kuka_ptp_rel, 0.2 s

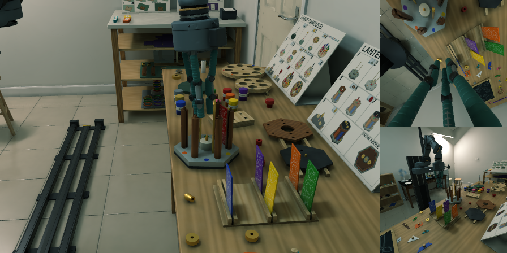R joints -16 31 51 76 -22 55 54, 673 -116 1022, 8 -13 -99, 98 20 6, 19. Torso joints 892. Base. Camera 564 -904 1360, 9 90 -43, 100 -10 0

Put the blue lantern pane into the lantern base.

PTP_REL {A1 -0.11, A2 -0.08, A3 0.07, A4 -0.10, A5 -0.15, A6 0.07, A7 0.24}
SET_base({forward 0.1, left -52.7, turn_left 0.09})
